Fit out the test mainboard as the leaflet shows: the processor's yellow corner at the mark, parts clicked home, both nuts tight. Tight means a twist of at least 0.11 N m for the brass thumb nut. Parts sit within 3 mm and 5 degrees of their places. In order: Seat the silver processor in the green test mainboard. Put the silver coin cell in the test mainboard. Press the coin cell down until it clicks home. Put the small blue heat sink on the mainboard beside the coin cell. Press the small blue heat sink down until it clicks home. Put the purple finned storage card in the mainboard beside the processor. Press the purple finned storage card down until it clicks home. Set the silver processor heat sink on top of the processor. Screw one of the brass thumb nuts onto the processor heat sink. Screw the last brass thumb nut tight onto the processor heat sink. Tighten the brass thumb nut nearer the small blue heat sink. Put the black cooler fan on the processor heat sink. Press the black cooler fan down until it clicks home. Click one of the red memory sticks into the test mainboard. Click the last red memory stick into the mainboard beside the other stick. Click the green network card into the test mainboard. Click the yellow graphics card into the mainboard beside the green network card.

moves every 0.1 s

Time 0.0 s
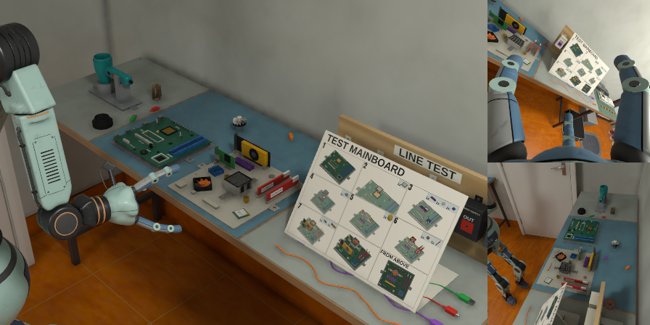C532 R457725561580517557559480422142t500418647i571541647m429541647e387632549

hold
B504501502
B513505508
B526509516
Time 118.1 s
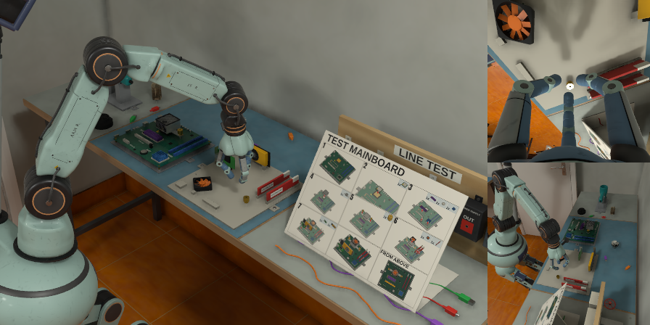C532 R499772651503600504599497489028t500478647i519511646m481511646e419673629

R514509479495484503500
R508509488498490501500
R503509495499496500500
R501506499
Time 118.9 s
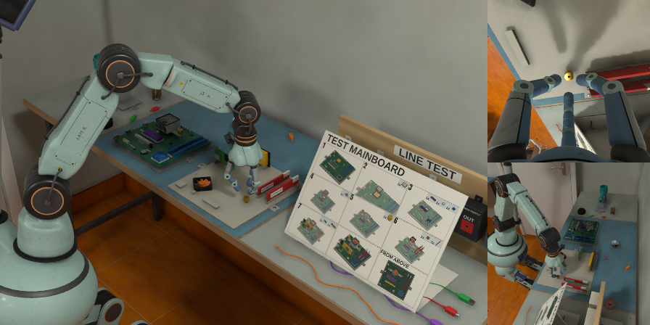C532 R503777644500600500600500506028t500478647i519511646m481511646e425677629

R500506501500488500500
R500512501500478500500
R500517500500477500500
R500519500500481500500
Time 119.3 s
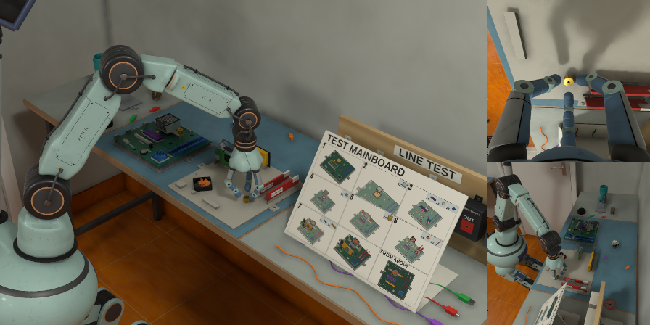C532 R503783645500600500594500533028t500478647i519511646m481511646e426678630

R500516500500489500500
R500510500500495500500
R500505500
hold
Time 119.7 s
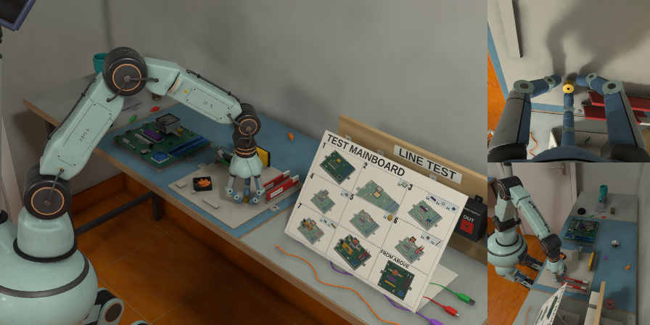C532 R503787645500600500592500540028t500478647i519511646m481511646e428679630

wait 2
Rt500505500i496498500m504498500
hold
Rt500505500i496498500m504498500
Rt500505500i496498500m504498500
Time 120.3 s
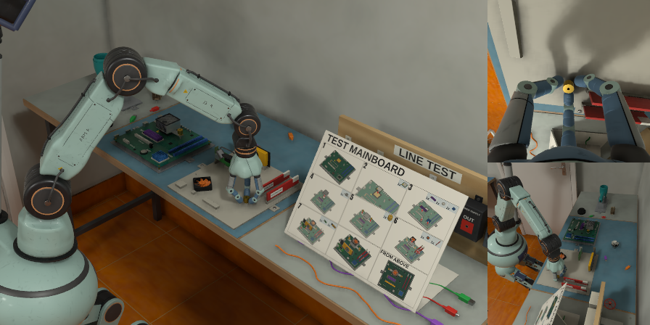C532 R503786645500600500592500540020t500483647i516509646m484509646e428679630

Rt500505500i496498500m504498500
Rt500505500i496497500m504498500
Rt500500499i496497500m499500500
Rt500503498i497498498m504497498
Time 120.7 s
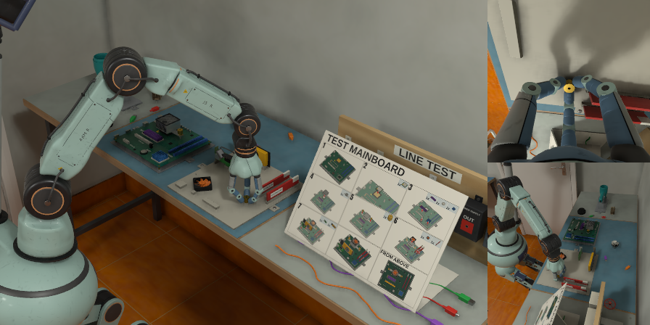C532 R503786645500600500592500540015t500486647i513508647m486509647e428679630

Rt500505497i495497496m507496496
Rt500505498i497499497m506497497
Ri497499499m505497498
Rm504497498
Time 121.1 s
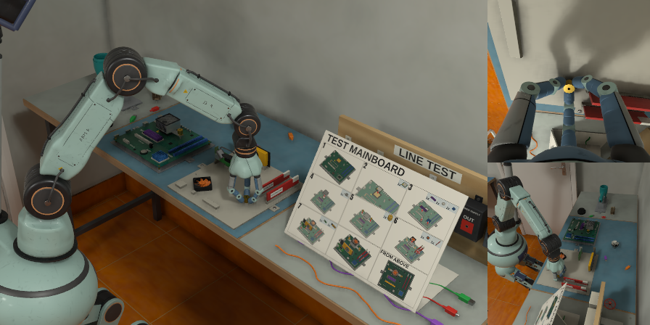C532 R503787645500600500592500540014t500486646i513508646m487508646e428679630

hold
hold
R498490503500498500500
R494481508500494499500t500503499i496497498
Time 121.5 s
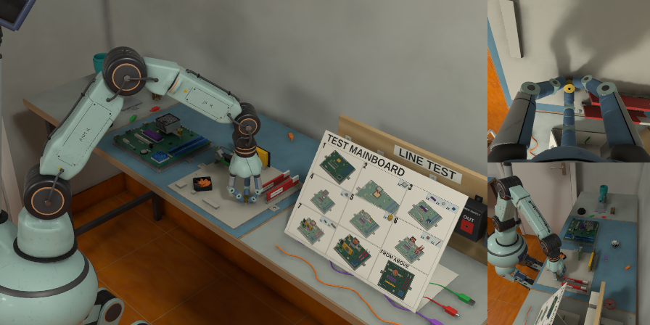C532 R503785645500600500591500541014t500486646i513508647m486509647e427679630

R486480520501484495500
R478485530502476492500
R474488535503473488500i496498498m505496498
R474490534504473485500t500505498i495498497m505496497
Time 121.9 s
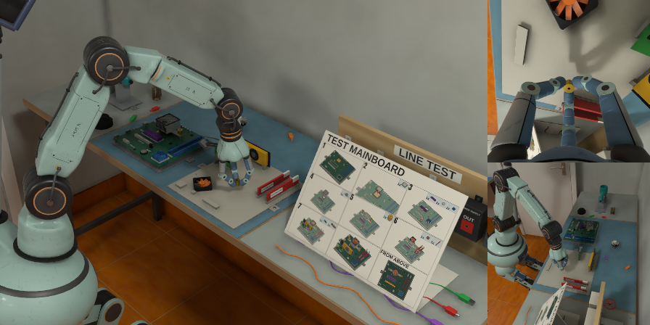C532 R495778657511599504574489566014t500486647i513507646m486508647e415672631

R475491532504473484500
R475492532504474483500m506496497
R475493533503475483500
R474493534502474484500
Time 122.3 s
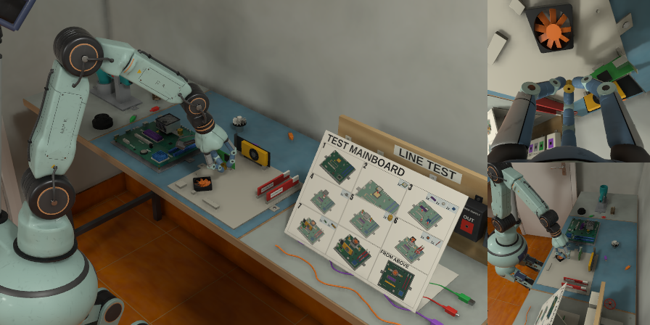C532 R485774671532593517538471588013t500486647i512508646m486508646e400665628

R474494536500472487500
R473494538498471489500
R472493540495470492500
R472493541493470493500
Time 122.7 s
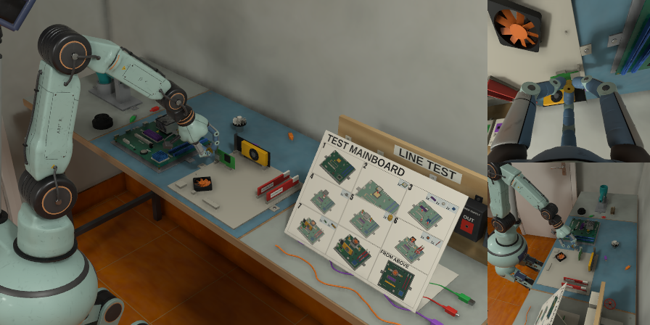C532 R473771688537588529493471595013t500486647i512508646m486508646e394663626

R472494542493470493500
R472494541494470493500
R472495540494471493500
R472495541493470493500
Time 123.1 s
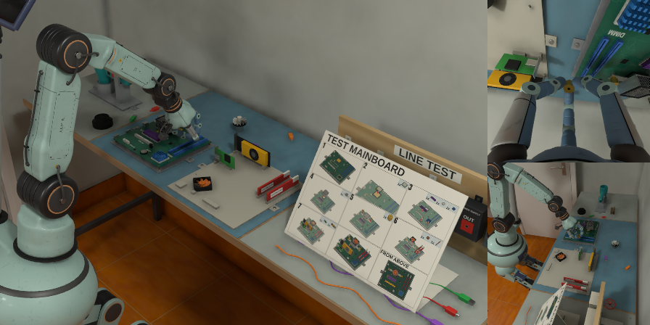C532 R461768706532588536449484585013t500486647i512508646m486508646e394663628

R472495541492470494500
R473495541490471496500
R475497538487472499500
R476498537485473502500
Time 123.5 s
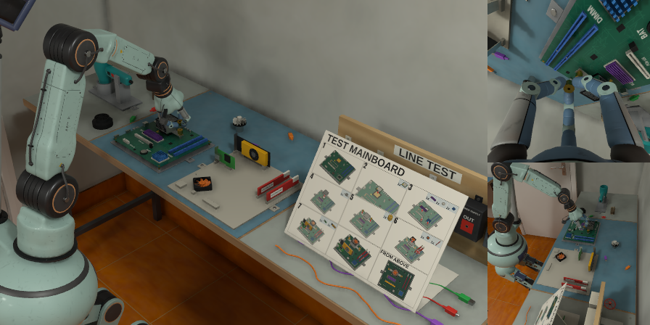C532 R449767723522592533417500556013t500486647i512508646m486508646e397666636

R477498537483474503500
R477498536483474504500
R477499536484473504500
R478501536485473505500
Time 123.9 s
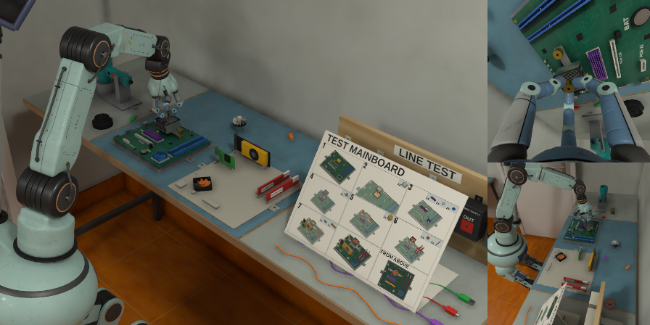C532 R438766739507599515402505518013t500486647i512508646m486508646e402675653

R478504536487474504500
R478508534490475503500
R483514526494480502500
R490520516498487501500
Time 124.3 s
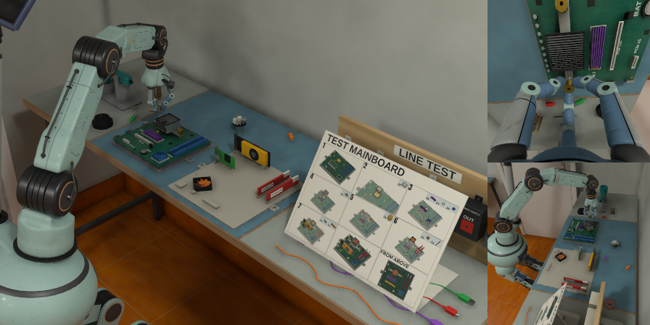C532 R429770752500600500402500482013t500486647i512508646m486508646e403689670

R496519507
R499514502501499500500
R500508500
R500504500
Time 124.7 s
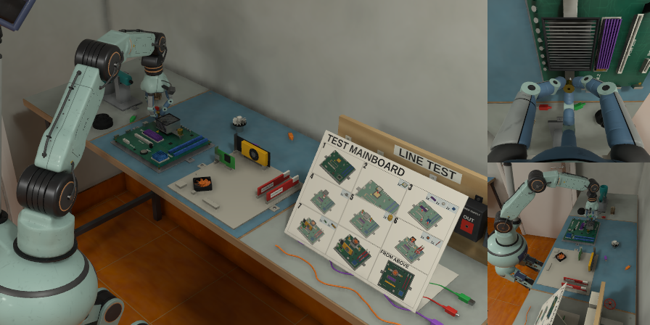C532 R428777754500600500403500477013t500486647i512508646m486508646e403691673

hold
hold
hold
R500500499
R499501499
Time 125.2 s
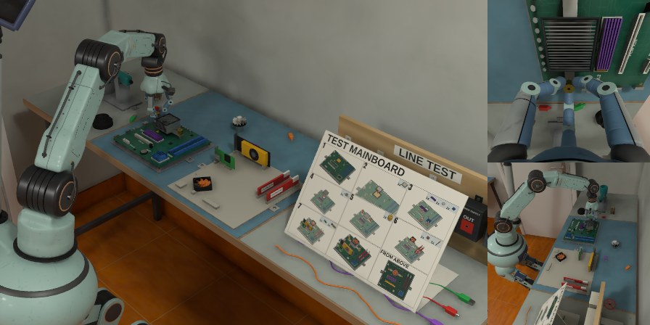C532 R428777754500600500403500477013t500486647i512508646m486508646e403691673

R499503499
R499504500i496498499
R500505500499500500500
R500505500
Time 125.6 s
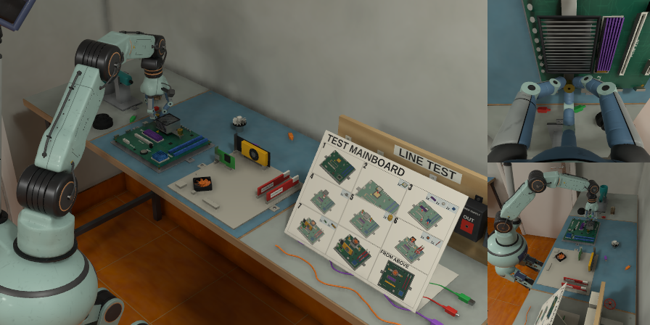C532 R427779754500600500403500477014t500486647i513508646m486508646e403691673

R500504500
R500503500
hold
hold
hold
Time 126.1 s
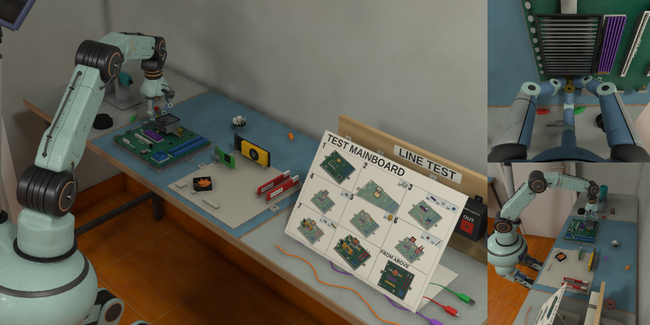C532 R427780754500600500403500477014t500487647i513508647m486508647e403692673

R499501501493511492500t500507497i492494496m510494495
R497501503487524483500t499510495i488492493m514491492
R496502505487534478500m516490491
R497501504491541476500i486494493m513491493
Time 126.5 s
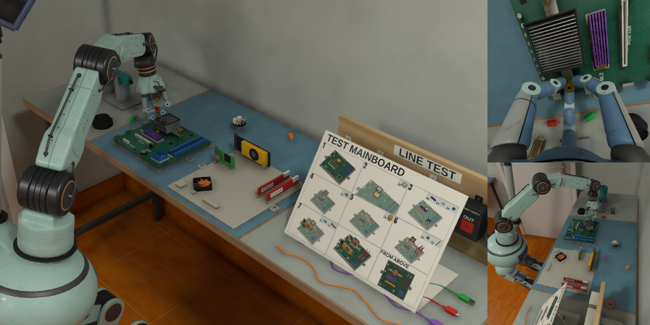C532 R427780754517597483402518506012t500487646i514506647m489508645e399699681

R498501502499547479500i485496492m511491494
R499501501509551483500t500511494m510491494
R500500500514553484500
R500500500515554484500
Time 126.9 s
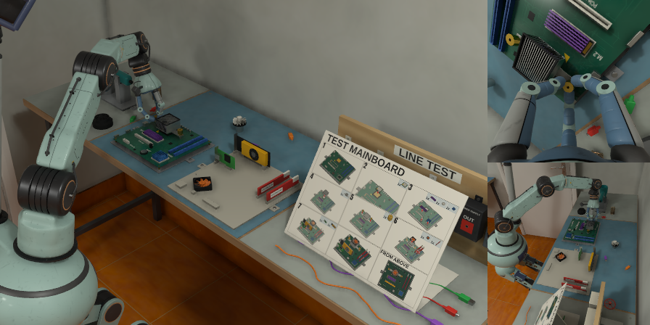C532 R427780754526593473439537570012t500486647i514504646m489507645e396705686

R500500501515554484500i485499493m510492494
R500500501515553485500
R501500501515553485500
R501500501515554484500i487500496m511492493
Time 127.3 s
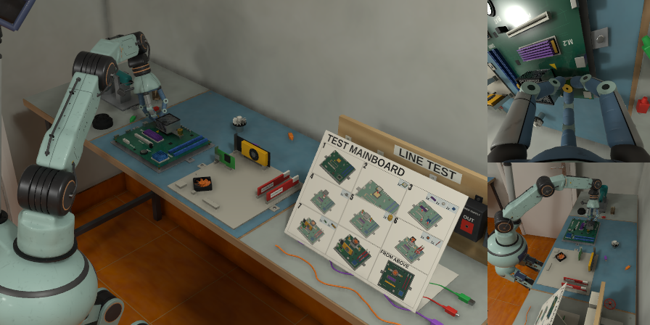C532 R426780754526593473517523596012t500486647i512505644m487507646e396706686

R501500501515553484500
R501500501515553484500
R501500500515553485500m513490492
R502500500515554485500
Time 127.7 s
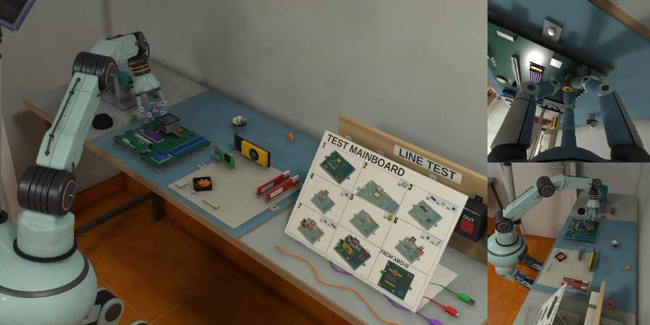C532 R426780754526593473583493555012t500487646i511507645m486508647e396706687

R502500500515553484500
R502500500515553484500i490496495m515489490
R502500500515553484500
R502500499515553484500
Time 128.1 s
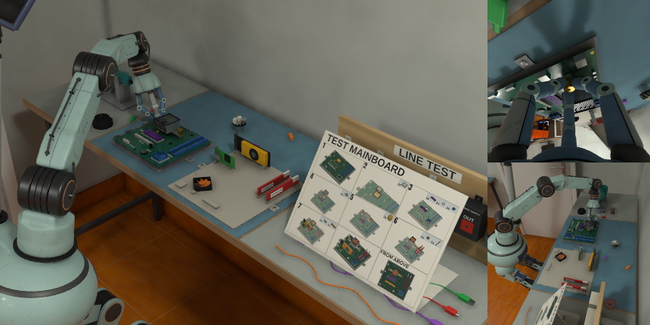C532 R426780755525593473592468476012t500487645i511508646m486509647e396706687

R502500499514553484500
R501500499515554484500t500510496i489494494m514488490
R501500499515553485500
R501500499513549486500
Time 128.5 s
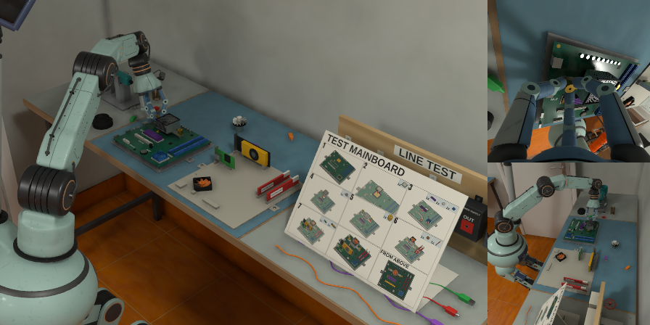C532 R427780755525593473538465414013t500487646i512508647m487509646e396706686

R500501500508532490500
R500501500503512496500
hold
hold
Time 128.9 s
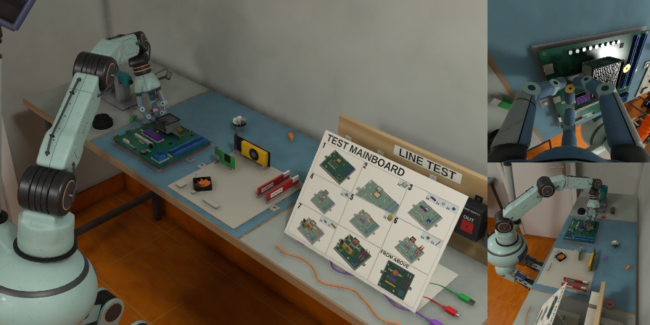C532 R427780755525593473509470405013t500487646i512508647m488509646e396706687

R500499500t500505498i493497497m506493497
R499497500499496500500t500500499i499500500m501500500
R499497500494479506500t500498500i502501500m498501500
R499499500488460512500t500496500i504502500m497502500
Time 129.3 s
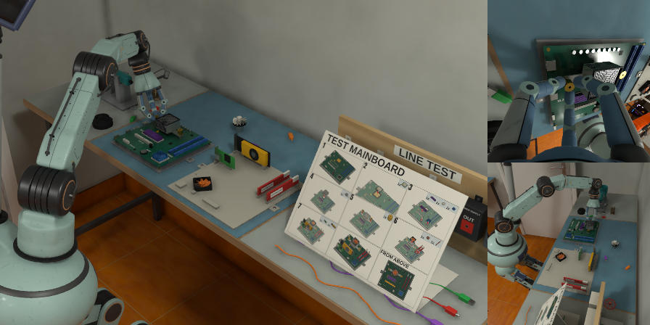C532 R426779755525593473531466411017t500485646i514509647m486510647e396706686

R500500500486450514500m497502499
R500500500486448514500
R500499500486449515500t500498500m499500500
R500500500485449515500t500498500i501500499
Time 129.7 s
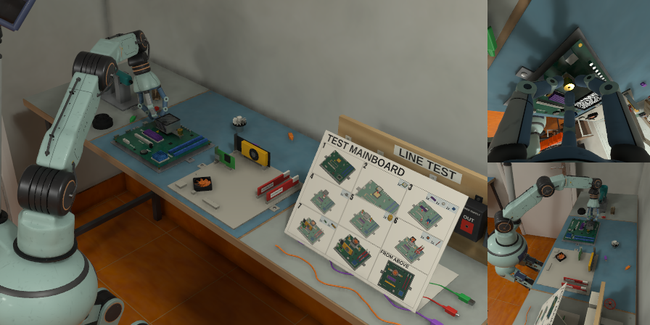C532 R426779755526593473588466467022t500482646i517511647m484511646e396706686

R500500500485449515500t500498500m499499500
R500500500485448515500m499499500
R500500500486448515500
R500500500486448515500
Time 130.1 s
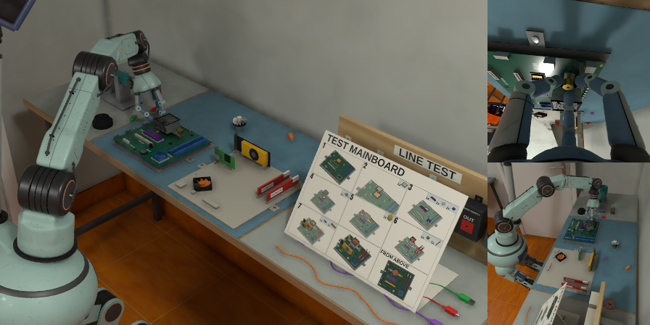C532 R426779755526593473589488545024t500480646i517510646m483510646e396706686

R500500500486449515500
R500500500485449515500
R500500500485449515500
R500500500485449515500
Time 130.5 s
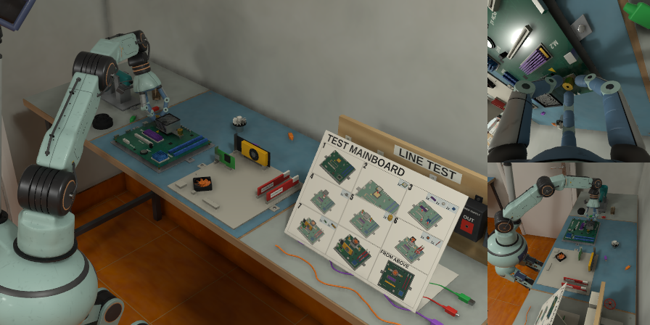C532 R426779755526593473532518593024t500480646i517510646m483510646e396706687

R500500500486449515500
R500500500486448515500
R500500500486448515500
R500500500485448514500
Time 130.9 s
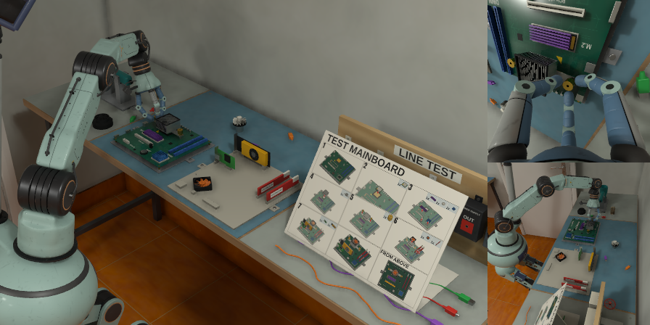C532 R426779755526593473454536581024t500480646i517510646m483510646e396705686

R500500500485449514500
R500500500486449515500
R500500500486449515500
R500500500486449515500
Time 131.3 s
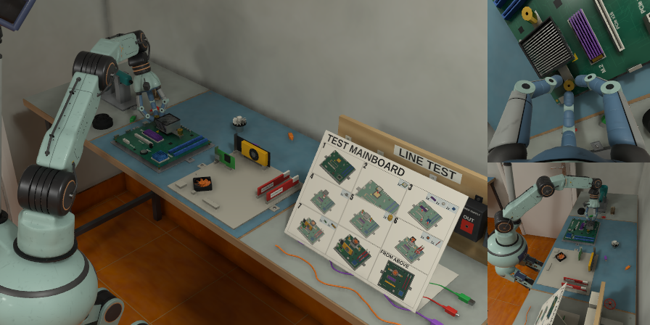C532 R426779755526593473407531518024t500480646i517510646m483510646e396705686

R500500500485448515500
R500500500485448515500
R500500500486449514500
R500501500486449514500
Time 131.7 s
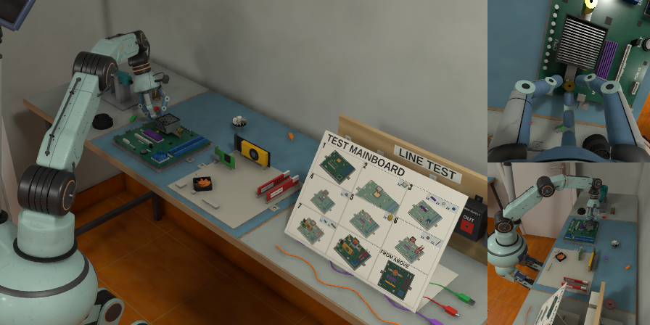C532 R427779755526593473419506442024t500480646i517510646m483510646e396706686

R500501500486449515500
R500502500486452514500
R500502500492470509500
R500501500497489503500
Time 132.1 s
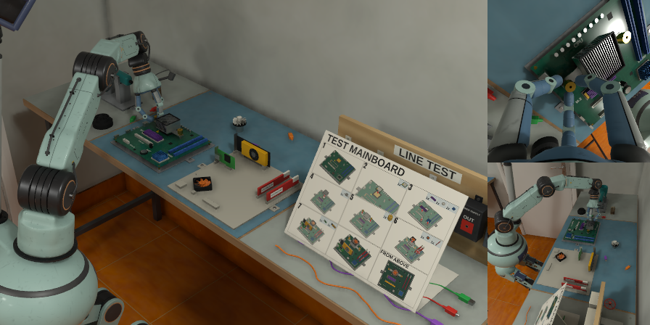C532 R426780755525593473463484409024t500480646i517510646m483510646e396706687

hold
R500500500500500500500
hold
Rt500504500i497498500m503498500
R500501500
Rt500504500i496498500m503498500
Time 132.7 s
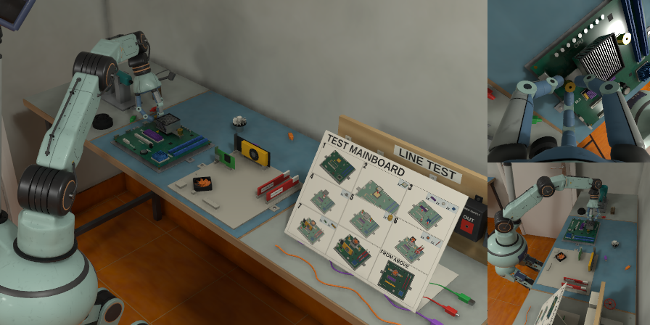C532 R427780755526593473463483409019t500483646i516509646m484509646e396706687

R501501499501502499500t500504500i501500500m503498500
R500500499502507498500t500504500i501500500m503498500
R500500500507525493500t500500499i499499500m501500500
R500501500512544487500t500504497i493496497m505497497
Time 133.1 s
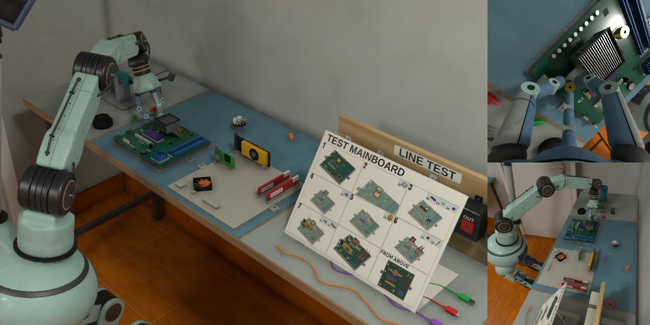C532 R426780754526593473447490416017t500485647i516509647m486509647e396706686

R501500500515553485500t500508495i488493494m510493494
R500500500516555484500t500510495i486492492m512491492
R500500500516556484500i486494493m511491493
R500499500515555484500i487495494
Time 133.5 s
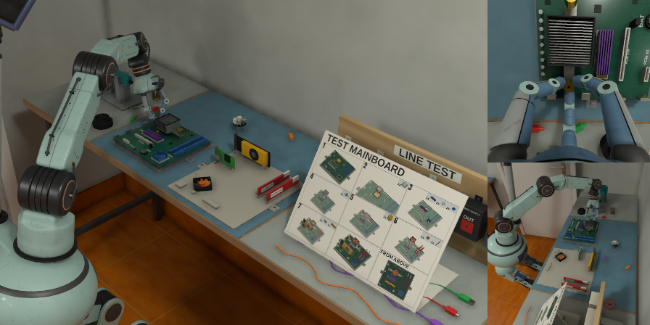C532 R427781754526593473404521481013t500486646i514506646m488508645e396705686

R501499500515555484500i487496494m509491494
R500500500516556484500i487497494
R500500500516555484500m509491494
R500499501515555484500
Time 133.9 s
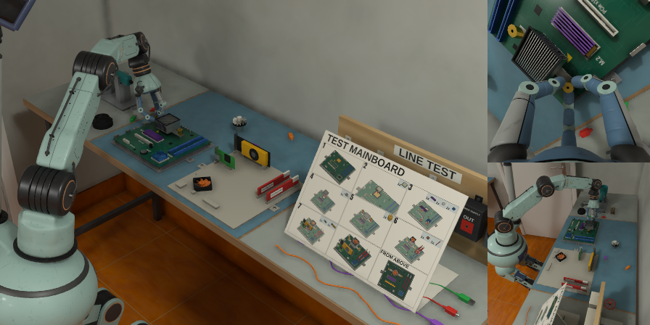C532 R427781754526593473430537561013t500485646i513506645m487507645e396705686

R500499501515555484500t500511495i488498495
R500500501516556484500
R500500501516556484500
R501500501515555484500i490498496
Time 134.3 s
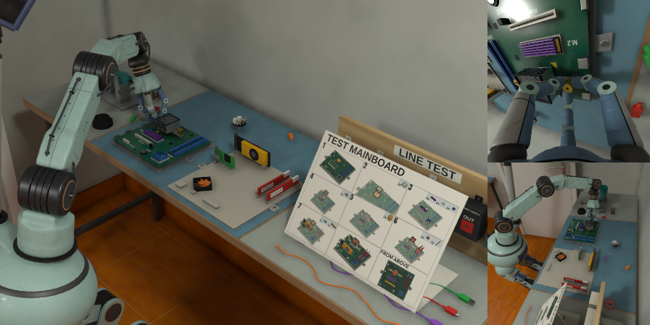C532 R426780754525593473497528596013t500485646i512506644m486506645e396705686

R501500501515554484500
R501500500515555483500
R501500500515555483500
R501501501516556484500i490498497m513493493
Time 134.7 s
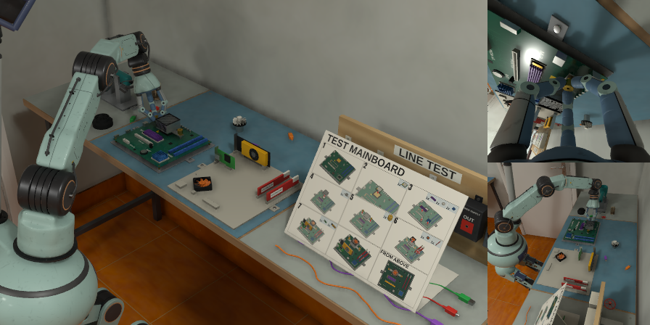C532 R426780754526593473579496561013t500486646i513506644m486506646e396706686

R501501501516555484500
R501501500515555484500
R501502500515555484500
R502502500515555484500
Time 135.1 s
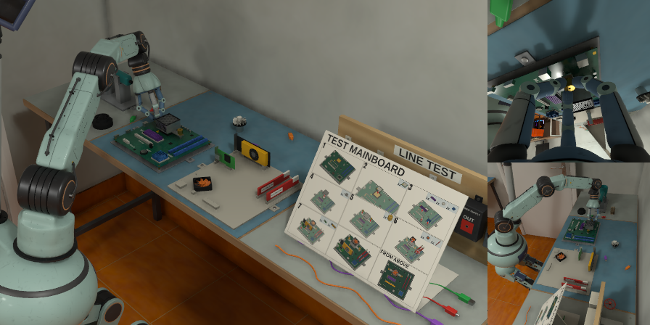C532 R426780754525593473593469482012t500488645i513507646m486506646e396706686

R502501500515556483500t500508496i489496494m514492492
R502501500515556483500
R502501499515555484500
R502501499515551485500
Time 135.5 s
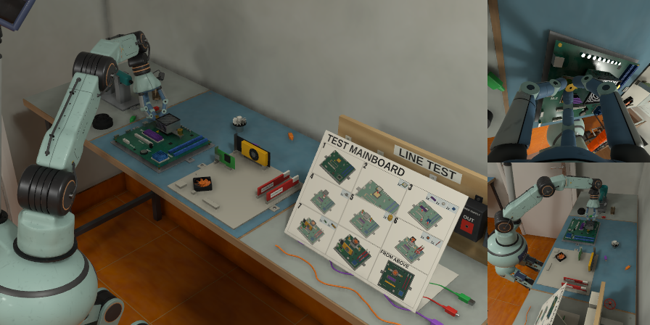C532 R426780755525593473539465415012t500488644i514507646m487506645e396706687

R502501499509532490500t499507497i486496493m512493493
R501501499503512496500
hold
hold
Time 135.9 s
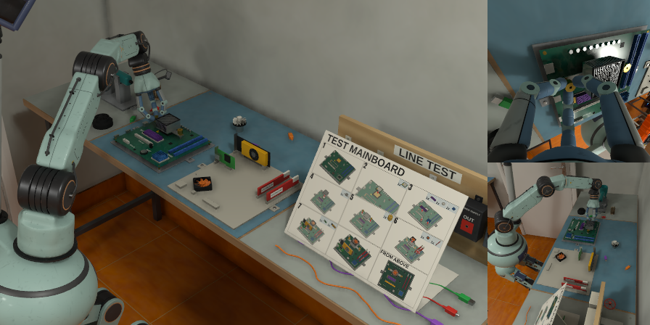C532 R426780755525593473509470405012t500488645i514508646m487506645e396706686

R501500499t500505498i489497495m509496496
R500498500498496501500t500502500i496499499m503498499
R500498500493478506500t500499500i501501500m499500500
R500500500488459511500t500497500i503501500m498502500
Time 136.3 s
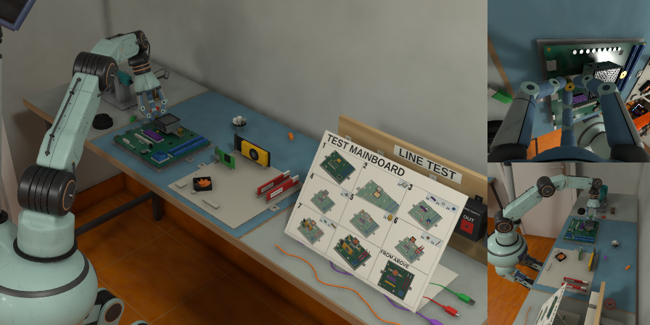C532 R426779755525593473531465412015t500486646i514509647m485506646e396706687

R500500500486450514500t500498499
R500500500486449515500m500502499
R500500500486448515500
R500500500485448515500
